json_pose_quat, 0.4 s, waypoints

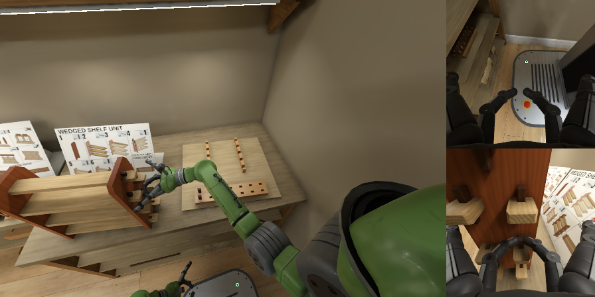R 511 169 980, 21 94 -26, 98 -21 2, 126, tips 19 -102 130, 18 101 130, -18 10 146, -18 -10 146. L 182 93 543, 0 -71 -71, -100 0 0, 126, tips 18 100 131, 18 -101 130, -18 -13 146, -18 12 146. Base. Head -18 48. Camera 107 -24 1555, 64 -21 -74, -31 -95 0
{"right": {"position": [0.511, 0.169, 0.980], "rotation": [0.375, -0.615, -0.502, -0.479], "gripper": 0.126, "thumb": [0.019, -0.102, 0.130], "index": [0.018, 0.101, 0.130], "middle": [-0.018, 0.010, 0.146], "ring": [-0.018, -0.010, 0.146]}, "left": {"position": [0.182, 0.093, 0.543], "rotation": [0.271, 0.653, -0.654, 0.271], "gripper": 0.126, "thumb": [0.018, 0.100, 0.131], "index": [0.018, -0.101, 0.130], "middle": [-0.018, -0.013, 0.146], "ring": [-0.018, 0.012, 0.146]}, "base": [0.000, 0.000, 0.000], "head": [-0.315, 0.836]}

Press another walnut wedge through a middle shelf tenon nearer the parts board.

{"right": {"position": [0.512, 0.169, 0.968], "rotation": [0.378, -0.613, -0.497, -0.484], "thumb": [0.019, -0.101, 0.130], "index": [0.018, 0.101, 0.131], "middle": [-0.018, -0.004, 0.139], "ring": [-0.018, 0.004, 0.140]}, "left": {"position": [0.182, 0.092, 0.544], "thumb": [0.018, 0.101, 0.131], "middle": [-0.018, -0.014, 0.146], "ring": [-0.018, 0.013, 0.146]}}
